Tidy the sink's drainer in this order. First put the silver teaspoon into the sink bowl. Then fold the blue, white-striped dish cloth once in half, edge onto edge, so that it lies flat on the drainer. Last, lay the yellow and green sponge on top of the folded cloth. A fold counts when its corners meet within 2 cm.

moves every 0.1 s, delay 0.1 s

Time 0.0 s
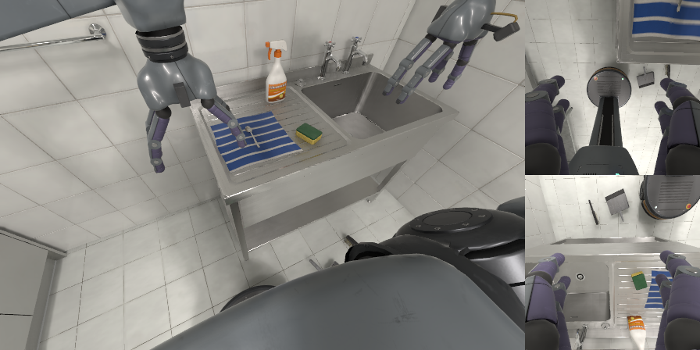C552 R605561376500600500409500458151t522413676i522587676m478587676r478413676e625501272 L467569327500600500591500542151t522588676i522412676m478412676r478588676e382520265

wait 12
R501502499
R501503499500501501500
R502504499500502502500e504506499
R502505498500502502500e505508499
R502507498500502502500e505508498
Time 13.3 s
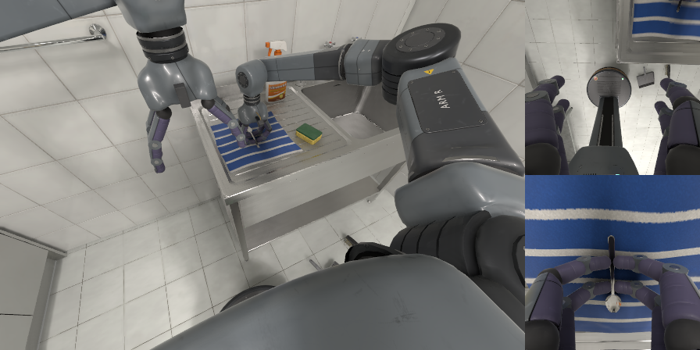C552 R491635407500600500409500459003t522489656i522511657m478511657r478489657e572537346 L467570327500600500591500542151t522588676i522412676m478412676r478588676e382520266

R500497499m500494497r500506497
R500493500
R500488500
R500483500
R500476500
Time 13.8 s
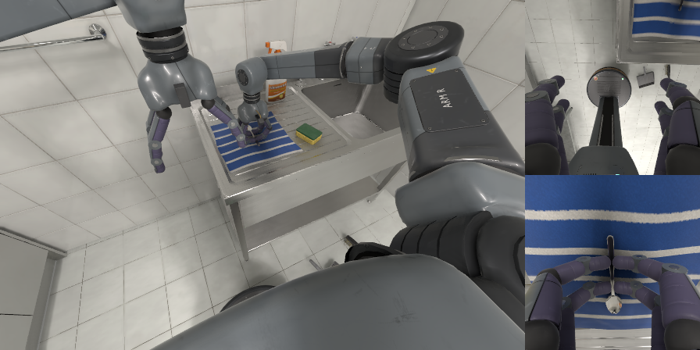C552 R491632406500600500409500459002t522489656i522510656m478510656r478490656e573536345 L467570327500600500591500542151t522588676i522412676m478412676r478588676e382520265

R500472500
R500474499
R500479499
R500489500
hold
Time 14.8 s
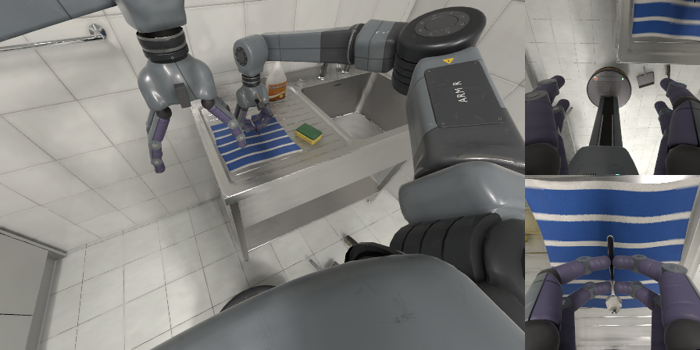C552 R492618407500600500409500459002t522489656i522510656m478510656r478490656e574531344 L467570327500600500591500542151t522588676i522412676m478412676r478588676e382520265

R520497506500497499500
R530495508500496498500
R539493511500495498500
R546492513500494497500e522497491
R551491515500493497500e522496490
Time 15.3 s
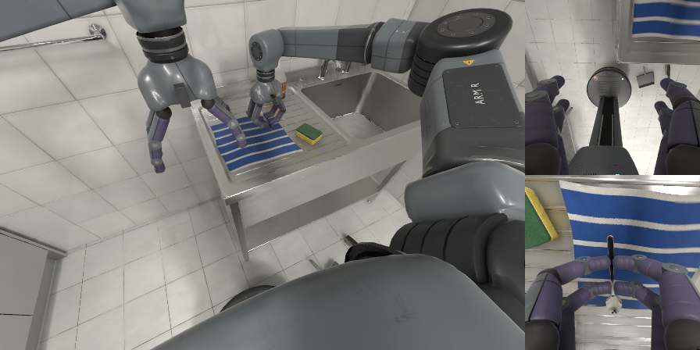C552 R507616411503600501412503452002t522489656i522510656m478510656r478490656e582531342 L467570327500600500591500542151t522588676i522412676m478412676r478588676e382520265

R551491515500492497500e523499489
R552493515500493496500e522508491
R552495515500493496500e521510491
R552498515500493496500
R552498515500494496500
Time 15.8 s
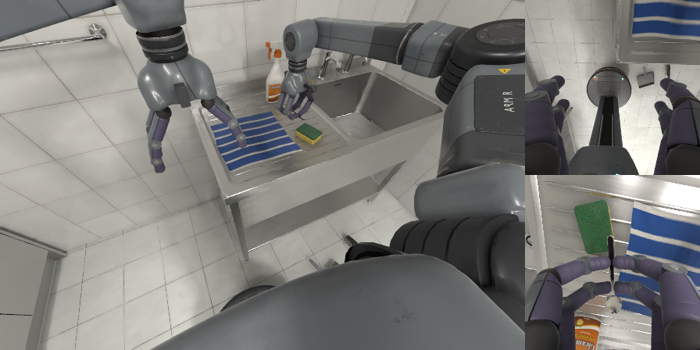C552 R536612420508600502420508440002t522489656i522510656m478510656r478490656e594533336 L467569327500600500591500542151t522588676i522412676m478412676r478588676e382520265

R552500515500494496500
R553501515500494497500
R553502515499494497500
R552502515499494496500e506501496
R552503515500494496500e504499498
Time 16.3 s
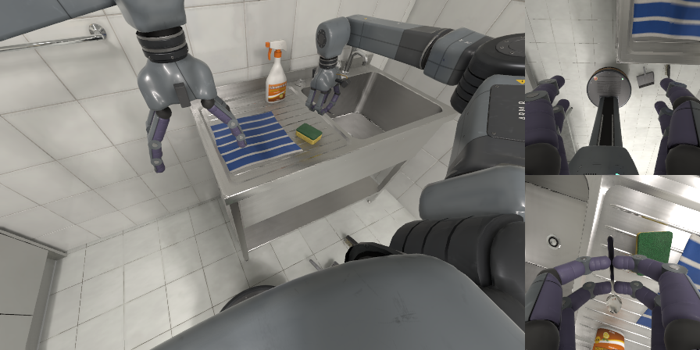C552 R565613428514599502428511431002t522489656i522510656m478510656r478490656e602536332 L467569327500600500591500542151t522588676i522412676m478412676r478588676e382520265

R552502515500494496500e503502499
R552502515500494496500e503507499
R552503515500494497500e502510501
R550505515500494497500
R547507513500495496500
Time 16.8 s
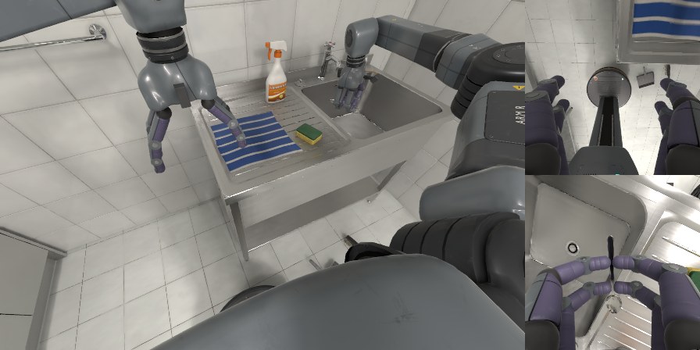C552 R594614437519598502438514423002t522489656i522510656m478510656r478490656e603539332 L467570327500600500591500542151t522588676i522412676m478412676r478588676e382520265

R538513511500496497500
R529521509500496498500
R518530506
R510537503501499499500
R504542502
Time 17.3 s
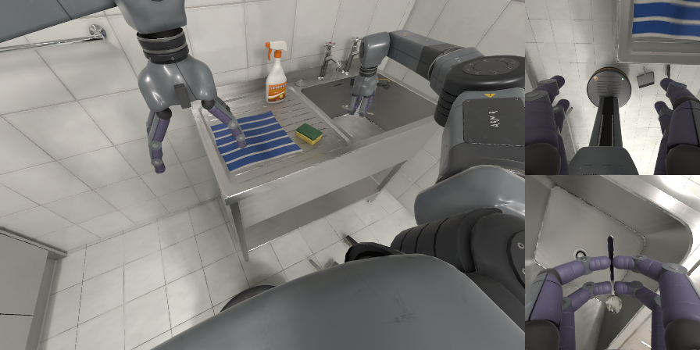C552 R611626442522597503443515419002t522489656i522510656m478510656r478490656e600544335 L467570327500600500591500542151t522588676i522412676m478412676r478588676e382520265

R501544501
R499544500
R499542499
R499536500
R500529500
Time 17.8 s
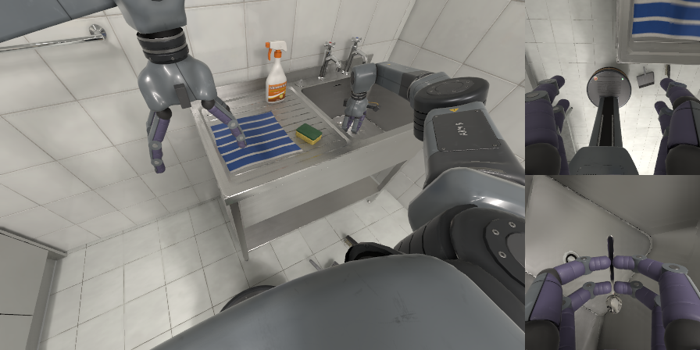C552 R611650442523597503444516419002t522489656i522510656m478510656r478490656e595555337 L467570327500600500591500542151t522588676i522412676m478412676r478588676e382520265

R500519500
R500511500
R500505500
hold
hold
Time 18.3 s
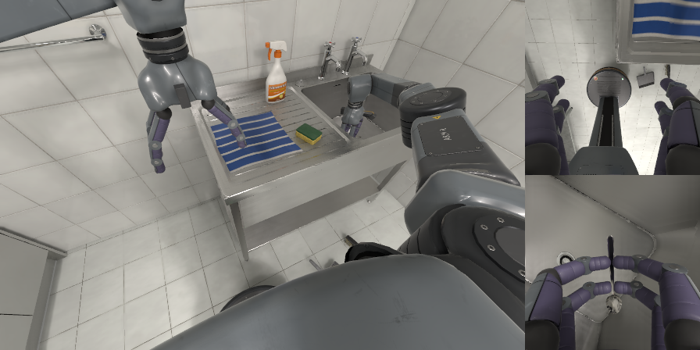C552 R612658442523597503444516419002t522489656i522510656m478510656r478490656e592561339 L467570327500600500591500542151t522588676i522412676m478412676r478588676e382520265

hold
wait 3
Re498494502
hold
Re497493503
hold
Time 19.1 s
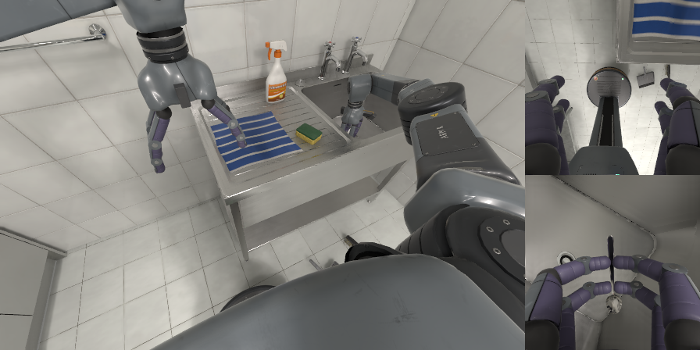C552 R611658442523597504444516419002t522489656i522510656m478510656r478490656e591559339 L467570327500600500591500542151t522588676i522412676m478412676r478588676e382520265

hold
Re497494503
hold
hold
hold
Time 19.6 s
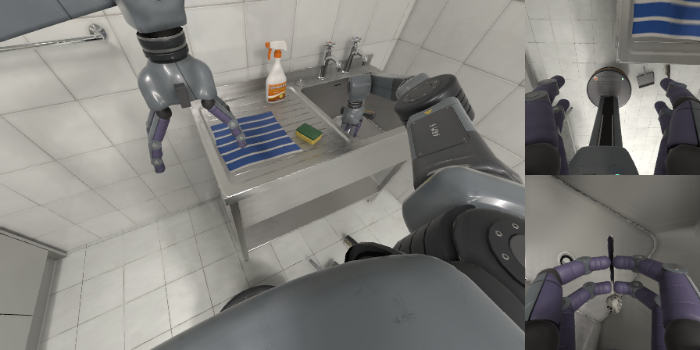C552 R611657442523597504444516419002t522489656i522510656m478510656r478490656e590556340 L467570327500600500591500542151t522588676i522412676m478412676r478588676e382520265

hold
R502502499
R503505498
R504510497
R505512497e501510499
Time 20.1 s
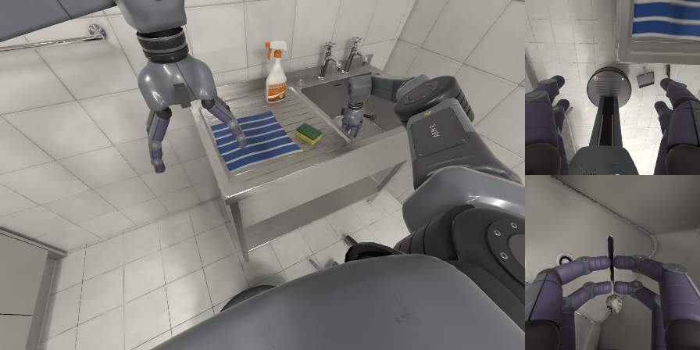C552 R612659441523597504444516419002t522489656i522510656m478510656r478490656e590557340 L467570327500600500591500542151t522588676i522412676m478412676r478588676e382520265

R505511497e502511499
R504507498e502507498
R502503499e501504500
hold
hold
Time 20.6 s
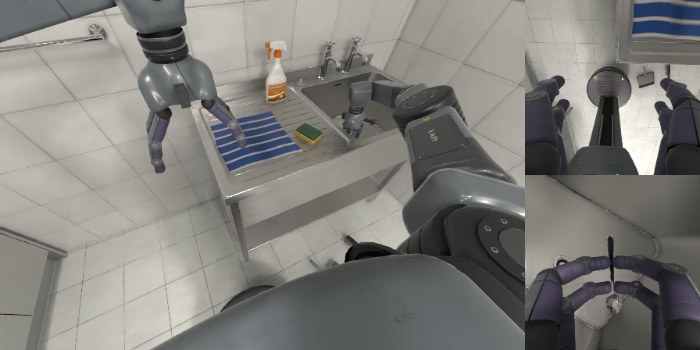C552 R614664440523597503444516419002t522489656i522510656m478510656r478490656e591561339 L467570327500600500591500542151t522588676i522412676m478412676r478588676e382520265

hold
hold
R499503500e500504500 L500503500e500504500
R499509500e500510500 L500509500e500510500
R500515500e500516500 L500516500e500516500
R500521500e498520501 L500521500e500519500
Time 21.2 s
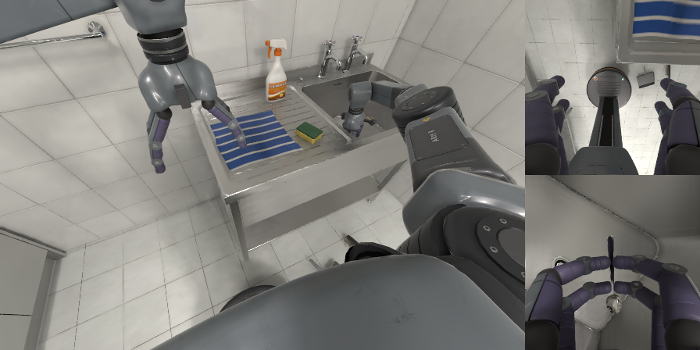C552 R614664440523597504444516419002t522489656i522510656m478510656r478490656e591560339 L467570327500600500591500542151t522588676i522412676m478412676r478588676e382519266

R500524500e497523501 L500524500e499521500
R500522500e498522501 L499522500e499520500
R500518500e500518500 L499518499e500518499
R500517500e501518500 L500517499e500519499
R500518500e501520500 L500519499e500520500
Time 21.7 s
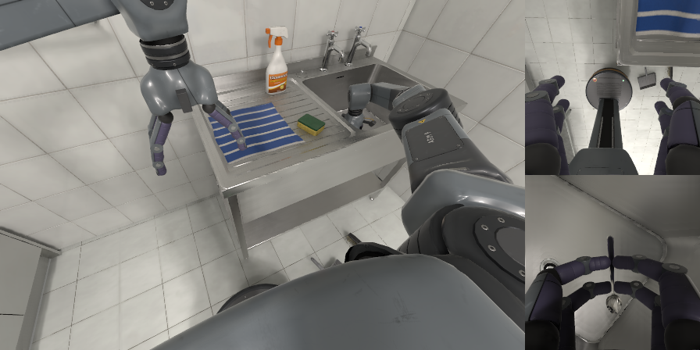C552 R614665440523597504444516419002t522489656i522510656m478510656r478490656e590561339 L467571327500600500591500542151t522588676i522412676m478412676r478588676e382520265

R500520499e500520500 L500520500e500520500
R500518500e500518500 L500518500e500518500
R500518500e500518500 L500518500e500518500
R500516500e500517500 L500517500e500518500
R500516499e500517500 L500517500e500518500
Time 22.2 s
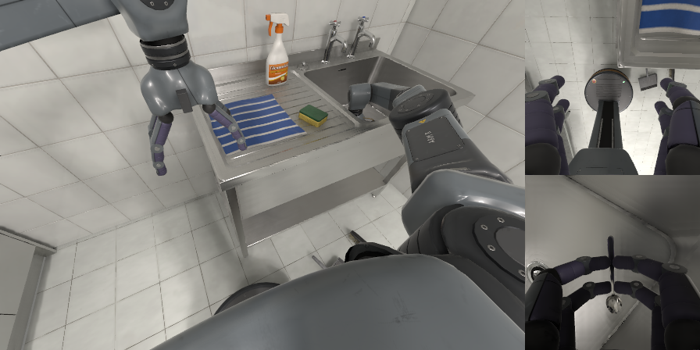C552 R614666440523597504444516419002t522489656i522510656m478510656r478490656e590562339 L467572327500600500591500542151t522588676i522412676m478412676r478588676e382520266

R500515500t500504497i500495497m500495498r500505498e500516500 L500515500e500516500
R501516500e500516500 L500516499e500516499
R500517500e500518500 L500517499e500518499
R500517500e501517500 L499517500e500518500
R500512500e503514500 L499512500e501516499
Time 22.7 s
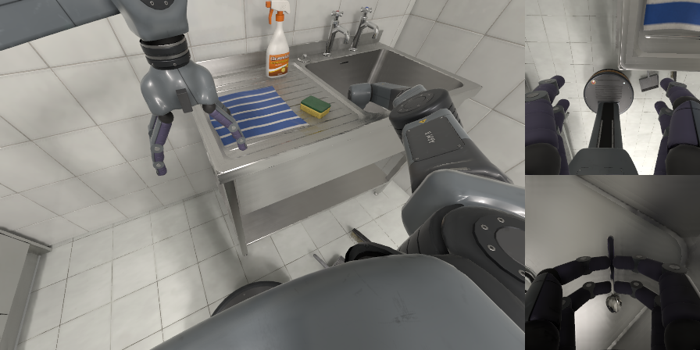C552 R614665440523597504444516419002t522489656i522510656m478510656r478490656e590562339 L467571327500600500591500542151t522588676i522412676m478412676r478588676e382520266

R500506500e503508500 L500506500e501510499
hold
hold
R499500499
hold
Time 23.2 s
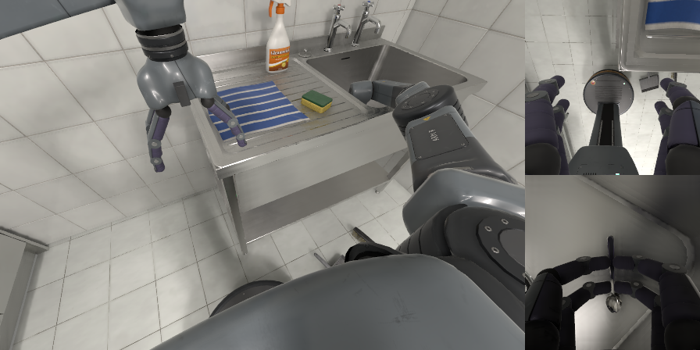C552 R614663441523597504444516419002t522489656i522510656m478510656r478490656e591561339 L467569327500600500591500542151t522588676i522412676m478412676r478588676e382520265

hold
R501501500
R500503500
R500505500
R499505500
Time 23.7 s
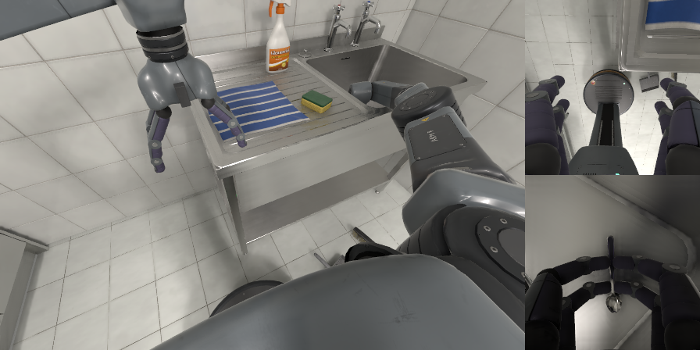C552 R614664440523597504444516419002t522489656i522510656m478510656r478490656e590561339 L467569327500600500591500542151t522588676i522412676m478412676r478588676e382520265

R500505500
R500505499e499508500
R500505499e500508499
R500507498t500503498e499507501
Rt500501499i500498499m500498499r500502499
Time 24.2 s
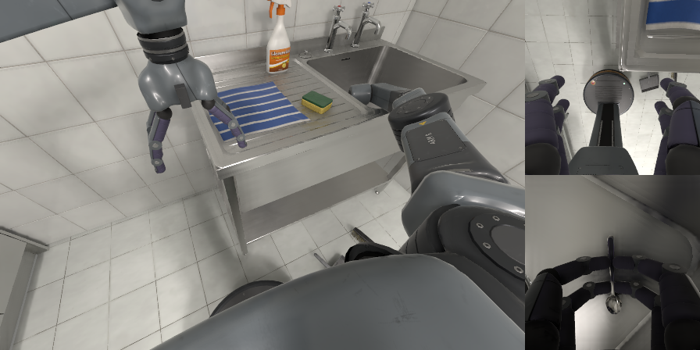C552 R615665442523597505443517419002t522489656i522510656m478510656r478490656e590564340 L467570327500600500591500542151t522588676i522412676m478412676r478588676e383520266

Rt500499500i500501500m500501500r500499500 L501500501
R499509496t500498500i500502500m500502500r500498500
R499508496498499499500t500497500i500503500m500503500r500497500
Rt500496500i500505500m500504500r500496500
Rt500495500i500507500m500507499r500493499
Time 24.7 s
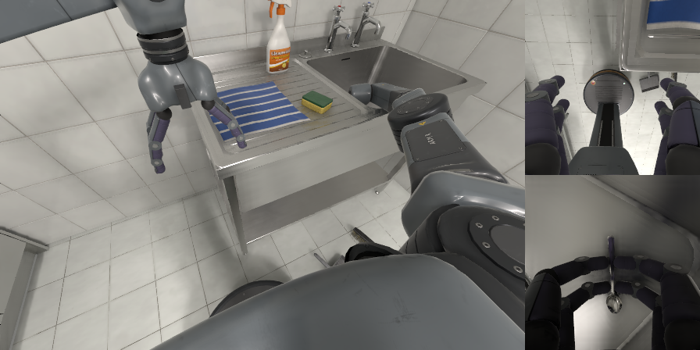C552 R615665442523597505444518419007t522486656i522512656m478512657r478487657e590565340 L467570327500600500591500541151t522588676i522412676m478412676r478588676e382520266

R499508497t500496500
hold
Rr500499500
L502500502
hold
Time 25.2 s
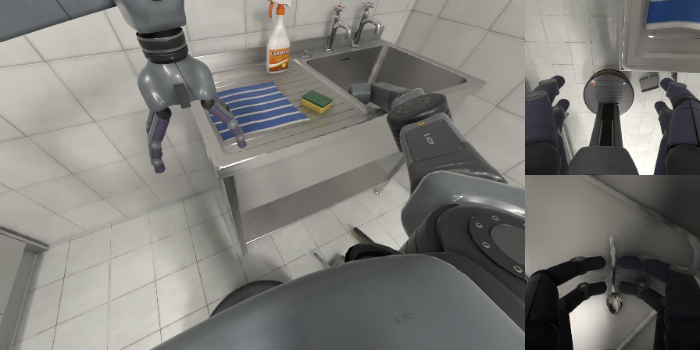C552 R615665442523597505444518419017t522482656i522518656m478519656r478481656e589565340 L467570327500600500591500542151t522588676i522412676m478412676r478588676e382520266

R498508496
hold
L501500501
hold
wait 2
R499505497 L501498501
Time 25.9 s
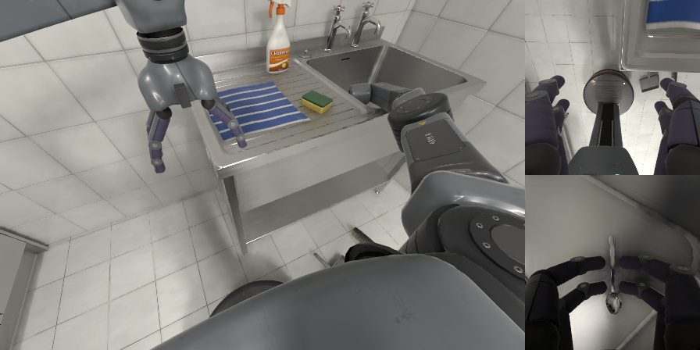C552 R615665442523597505444517419018t522481656i522518656m478519656r478481656e590565340 L467570327500600500591500542151t522588676i522412676m478412676r478588676e382520266

R499499497e499495500 L501492501e500492500
R499490498e499486500 L501484502e500483500
R500478500e501478500 L500477501e500478500
R500473499e502475499 L499475498e500478500
R499474499e501476500 L500476498e500478500
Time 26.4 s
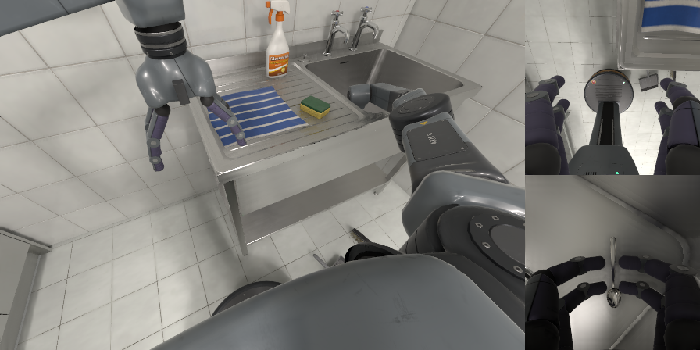C552 R614666440523597504444516419018t522481656i522518656m478519656r478481656e590566339 L467568327500600500591500542151t522588676i522412676m478412676r478588676e382521265

R499478500e500478500 L500479500e500478500
R500481500e499480500 L500481501e500479500
R500480500e499480500 L500480501e500479500
R500479499e499480500 L500480499e500479500
R500478499e499479500 L500479499e500479500
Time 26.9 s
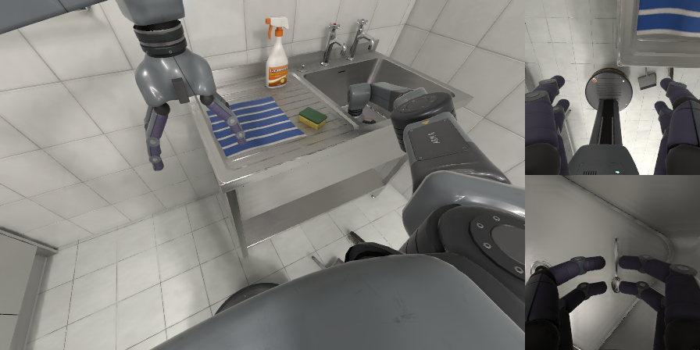C552 R614665440523597503444516419018t522481656i522518656m478519656r478481656e590565339 L467568327500600500591500542151t522588676i522412676m478412676r478588676e382521265

R500481500e498481501 L500481500e499479500
R500487500e496486501 L500487500e499483500
Re497494501 L500495500e499492500
hold
R500500500
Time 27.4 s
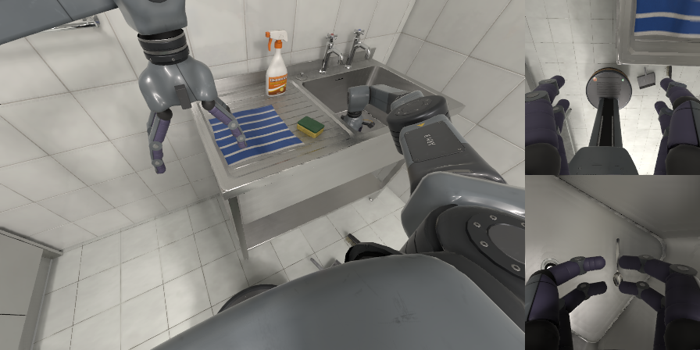C552 R614668440523597503444516419018t522481656i522518656m478519656r478481656e589566339 L467570327500600500591500542151t522588676i522412676m478412676r478588676e382520266

hold
hold
R500495500500500501500
R500489500500499502500
R500480500500498503500
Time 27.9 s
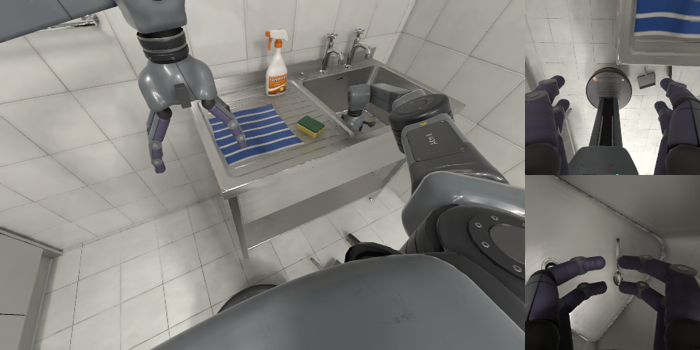C552 R614666440522597504444516419018t522481656i522518656m478519656r478481656e590565339 L467570327500600500591500542151t522588676i522412676m478412676r478588676e382520266

R500471499500496503500
R501460499500494504500
R500453499499493505500
R499449499498491505500
R498448499498489504500
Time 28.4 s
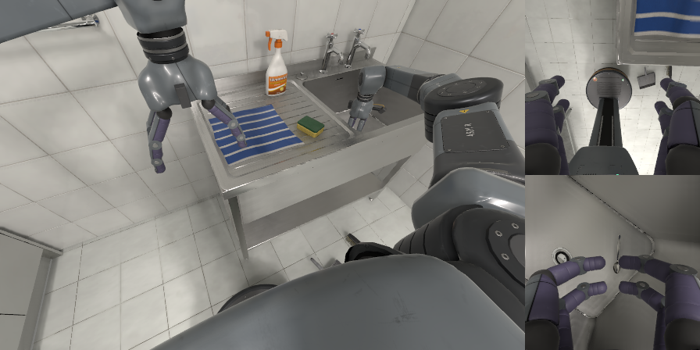C552 R614646440515599505452512413018t522481656i522518656m478519656r478481656e599554335 L467570327500600500591500542151t522588676i522412676m478412676r478588676e382520266

R498448499497488504500 L499501502500499500500
R497448498497487504500 L499502504500497500500t500496500i500504500m500504500r500496500
R495450498497487503500 L499504509500494500500t500488500i500512500m500512500r500488500
R492453498497487502500 L500507513500491500500t500488500i500512500m500512500r500488500
R486460498497487502500 L499510519500488500500t500491500i500511500m500511500r500489500
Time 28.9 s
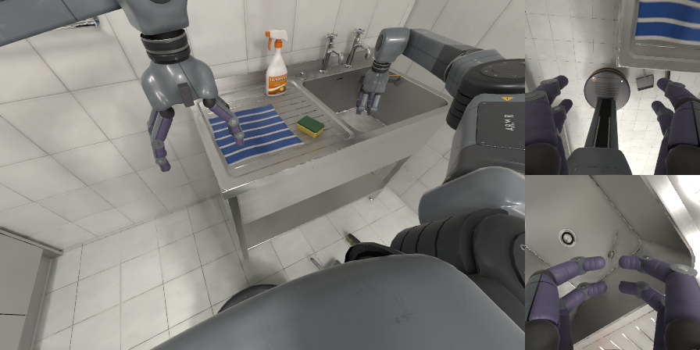C552 R612618440507600504474506404018t522481656i522518656m478519656r478481656e605544331 L467571330500600500588500548139t522579676i522421676m478421676r478579676e383521267

R477468497498488502500e499486499 L499512524500485500500t500494500i500511500m500511500r500489500
R467478495498489502500e500486497 L499513527501483500500t500495500i500511500m500511500r500489500
R459485493498489501500e501492497 L499513527501483500500t500495500i500511500m500511500r500489500
R453491493499490501500e500495499 L499514527501483500500t500493500i500511500m500511500r500489500
R450495492499490501500 L499514528501482500500t500492500i500511500m500511500r500489500
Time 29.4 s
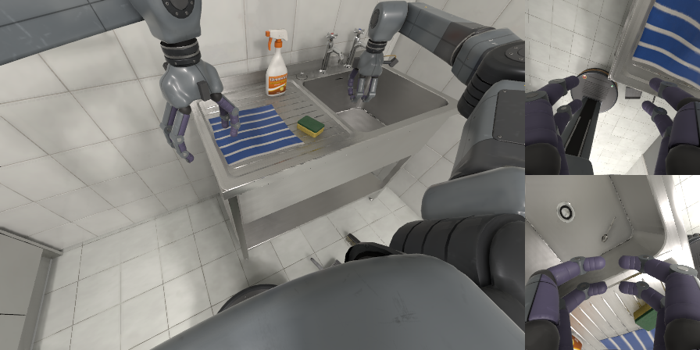C552 R595604437504600502496502400018t522481656i522518656m478519656r478481656e605538330 L466578343500600499570501571112t522569676i522438676m478438676r478562676e387522272

R449495492499490501500 L499514528500482500500t500491500i500511500m500511500r500489500
R449495492499490501500 L498513528501482500500t500491500i500511500m500511500r500489500
R449496492499490502500 L498514528501482500500t500491500i500512500m500512500r500488500
R448496492499490502500 L499514527501483500500t500491500i500511500m500511500r500489500
R449496492499490501500 L499513527501483500500t500491500i500505500m500505500r500495500
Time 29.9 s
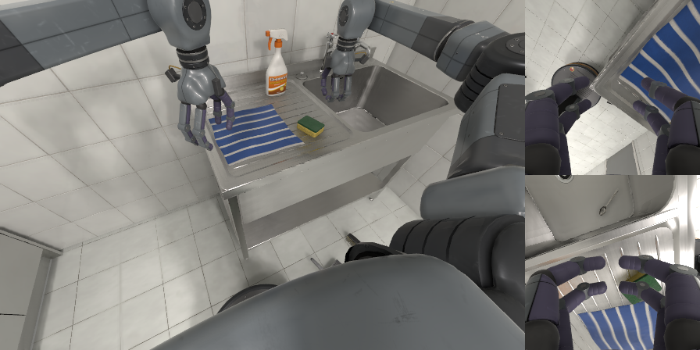C552 R567601432502600502515501401018t522481656i522518656m478519656r478481656e603535331 L466585359500600499541501591081t522554676i522455676m478455676r478545676e395524279

R449496492499490501500e484493510 L499513528501482500500t500489500i500504500m500504500r500496500
R450496492499491501500e483492509 L499514528501482500500t500499500r500498500
R452497491499492501500 L499514528501482500500t500494499i500513498m500513498r500487498
R456501489499493501500 L499513527501482500500t500496500i500501500m500501500r500499500
R459504489499494501500 L499513527501483500500t500495500
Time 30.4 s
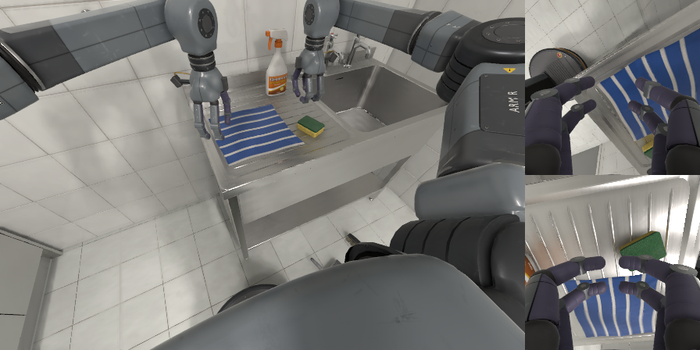C552 R540600427501600500532500405018t522481656i522518656m478519656r478481656e595532336 L465593374500600499508501600060t522544676i522465675m478465675r478535675e404528287

R462505489500495501500 L500514528501483500500t500497500
R464506488500496501500 L499514528501482500500
R469506489500497500500 L499513527501482501500
R474505492500498500500 L499512526501484501500
R481504494 L500510522501486500500
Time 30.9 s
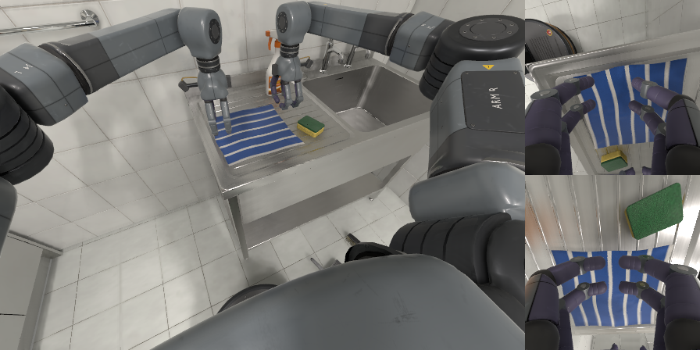C552 R521603421501600500539500408018t522481656i522518656m478519656r478481656e588532339 L465600390500600499475501597060t522540676i522461676m478461676r478539676e417534294

R488503495500499501500 L500509517501489500500
R494501497 L499506512501492500500
L500504507501495500500
L500501503
hold
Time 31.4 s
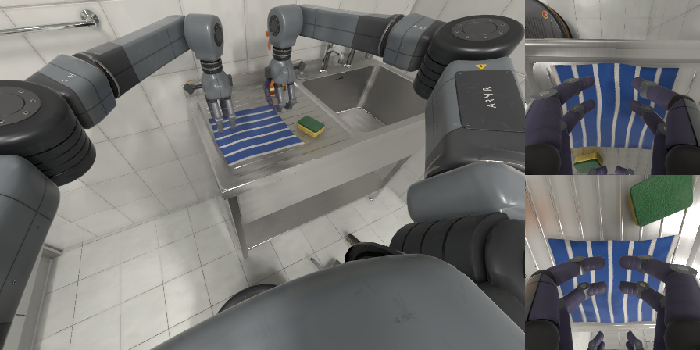C552 R516604420500600500540500408018t522481656i522518656m478519656r478481656e586533340 L464604397500600500459500591060t522540676i522461676m478461676r478539676e427539298

hold
hold
Rt500497503i500503503m500502503r500497503
Rt500486512i500517514m500516514r500483514
Rt500459521i500542521m500541521r500458521
Rt500445517i500556517m500556517r500444517
